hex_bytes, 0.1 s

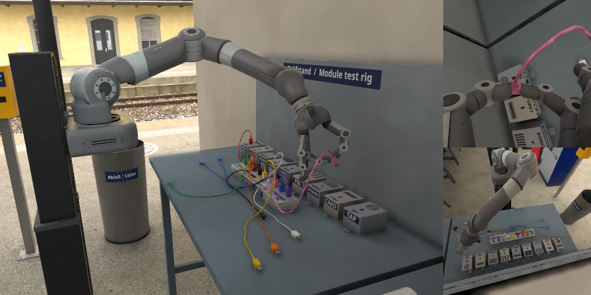R 318 339 991, 39 78 -49, -89 46 2, 9, tips 0 -19 156, 30 95 176, 0 13 159, -30 103 173. Base. Camera 554, -1 28 96, 100 3 0

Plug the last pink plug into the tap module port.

7EC7858747B089F6CEFFF800800800800800800800800800800800800800800800
